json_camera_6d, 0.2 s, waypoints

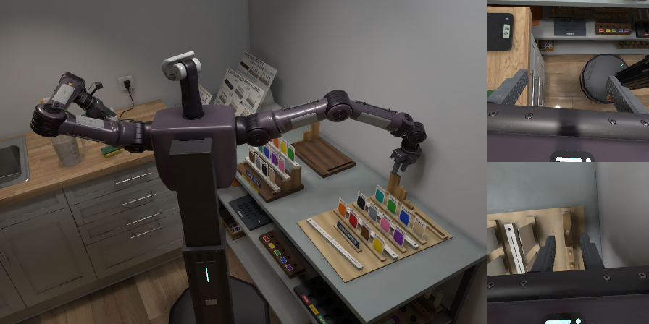R 654 34 1676, -3 70 72, 92 -26 30, 34. L -558 -182 1731, 63 48 62, 37 51 -77, 110. Base. Camera 1162, -5 -82 -57
{"right": {"position": [0.654, 0.034, 1.676], "rotation": [-0.397, -0.666, 0.632, 0.917, -0.263, 0.300], "gripper": 0.034}, "left": {"position": [-0.558, -0.182, 1.731], "rotation": [0.683, -0.716, -0.141, 0.375, 0.510, -0.774], "gripper": 0.110}, "base": [0.000, 0.000, 0.000]}

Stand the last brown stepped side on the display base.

{"right": {"position": [0.654, 0.037, 1.677], "rotation": [-0.388, -0.667, 0.637, 0.921, -0.254, 0.295], "gripper": 0.034}, "left": {"position": [-0.558, -0.182, 1.730], "rotation": [0.683, -0.716, -0.141, 0.375, 0.510, -0.774], "gripper": 0.110}, "base": [0.001, 0.000, 0.001]}
